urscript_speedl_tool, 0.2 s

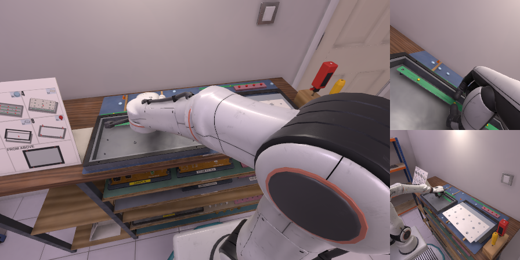R -197 508 553, -7 95 31, -18 -31 93, 3, tips 24 49 155, 26 82 157, 9 64 89, -14 60 80, -31 59 73. Base. Head -11 46. Camera 538, 0 72 70, 100 0 0

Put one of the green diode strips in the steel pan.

speedl(in_tool([0.000, -0.002, 0.003, 0.00, 0.00, 0.00]), a=5)
rq_move(254)
set_thumb([0.000, 0.000, 0.000])
set_index([0.000, 0.000, 0.000])
set_middle([0.000, 0.000, 0.000])
set_ring([0.000, 0.000, 0.000])
set_little([0.000, 0.000, 0.000])
set_base([0.000, 0.000, 0.00])
set_head([0.00, 0.00])
